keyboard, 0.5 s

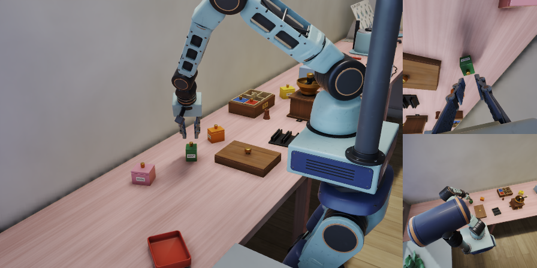R -58 624 1325, 1 89 45, -100 0 3, 30. Base. Camera 1504, -1 43 90, 100 3 0

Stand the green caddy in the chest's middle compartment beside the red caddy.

> d1 f28 w1 x30
